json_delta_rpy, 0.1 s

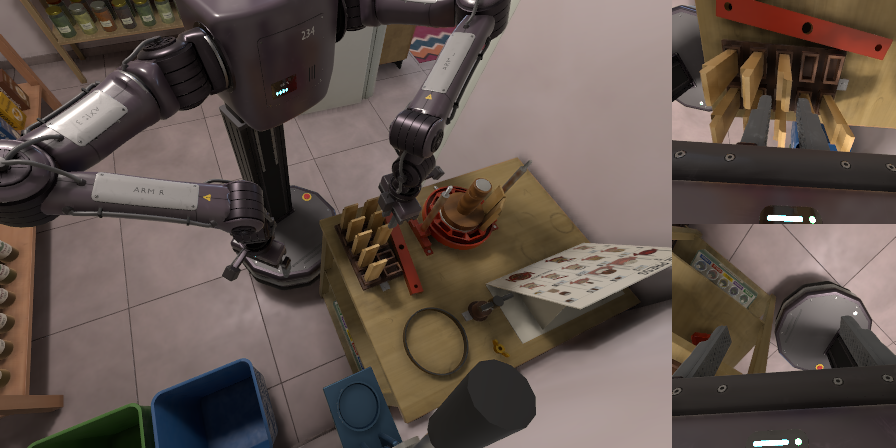R 335 -274 877, 0 0 -100, -89 -45 0, 110. L 464 30 940, 0 -1 -100, 94 -34 0, 25. Base. Camera 636 -368 1618, -32 36 -87, 67 74 6

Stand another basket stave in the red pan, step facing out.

{"left": {"position": {"x": 0.2, "y": 0.7, "z": -6.8}, "rotation": {"roll": 0.2, "pitch": -0.4, "yaw": 0.0}}}
